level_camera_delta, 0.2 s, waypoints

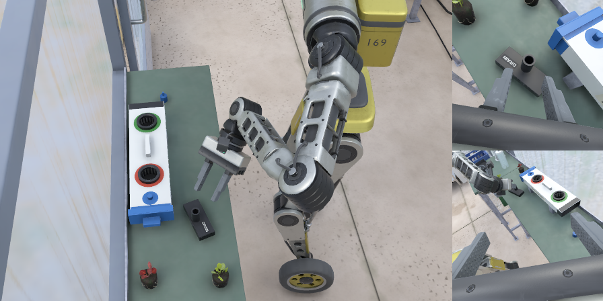R -15 775 1188, -23 48 -84, -96 6 29, 110. L -42 1031 712, -43 70 -58, -80 0 60, 40. Base. Camera 1971, 0 78 63, 100 0 0

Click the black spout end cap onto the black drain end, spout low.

R500500500 L496508494500501499500 B500500500
